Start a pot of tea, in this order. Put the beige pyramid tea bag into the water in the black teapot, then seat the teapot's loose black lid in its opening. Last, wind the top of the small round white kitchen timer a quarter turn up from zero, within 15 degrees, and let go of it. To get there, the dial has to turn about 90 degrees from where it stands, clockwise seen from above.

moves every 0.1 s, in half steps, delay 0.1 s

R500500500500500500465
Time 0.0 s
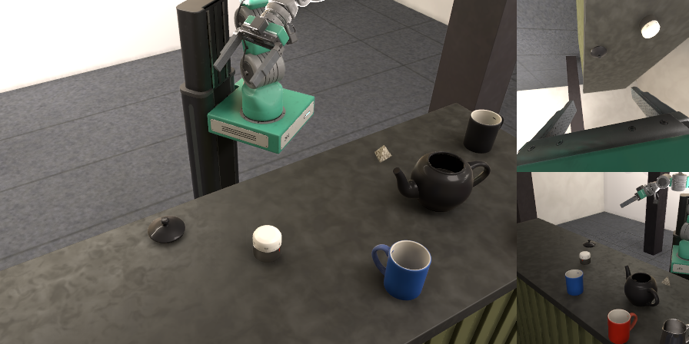C539 R483648528444555438575501433110e495621646

R511506498500496500500
R528514494502492500500
R552526489502486500500
R573536486504480501500
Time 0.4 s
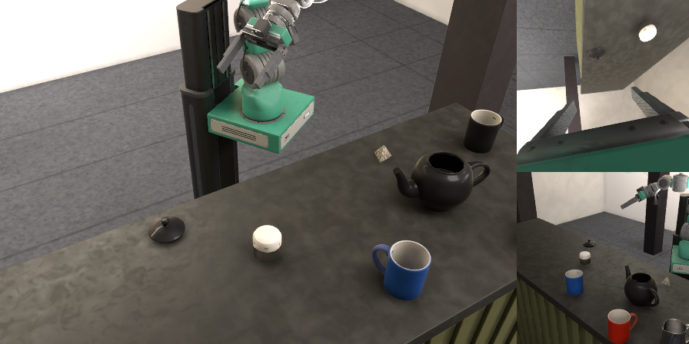C539 R488651527447555436578502437100e495622646

R591546486504472501500
R604554487506468499500
R609558490507466497500
R612560495509466498500
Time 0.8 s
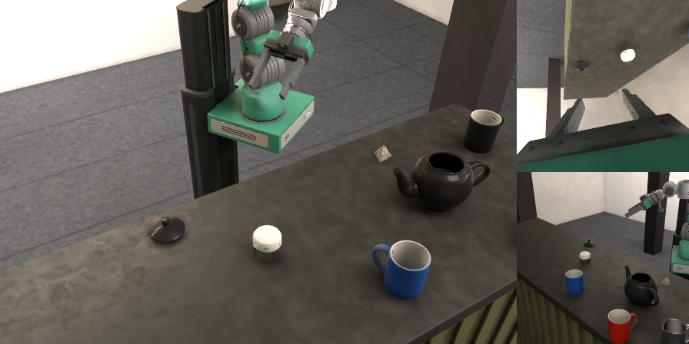C539 R508661525460557428589504454075e493622646

R611560501509468498500
R612562505509468498500
R608564511509468498500
R607562515511468496500
